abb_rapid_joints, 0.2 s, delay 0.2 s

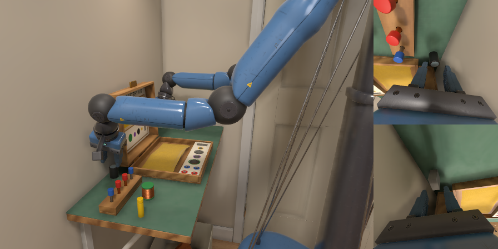R joints -2 33 57 24 -79 -88, 670 -112 72, 19 40 -90, -98 8 -17, 40. L joints 16 27 67 25 -85 -98, 638 273 73, 26 -37 -89, 96 17 20, 41. Torso joints 706. Base. Camera 174 861 430, 31 -90 -31, -94 -33 1
T_ROB_R: MoveAbsJ [-1.5,33.3,57.1,23.5,-78.8,-88.3], vmax, fine, tool0;
T_ROB_R: g_MoveTo 40.0;
T_ROB_L: MoveAbsJ [15.7,27.5,66.8,25.4,-85.4,-98.1], vmax, fine, tool0;
T_ROB_L: g_MoveTo 41.0;
Set_torso [706.3];
Set_base [0.0,0.0,0.0];

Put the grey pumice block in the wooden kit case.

T_ROB_R: MoveAbsJ [-1.4,34.8,54.4,24.0,-78.1,-93.0], vmax, fine, tool0;
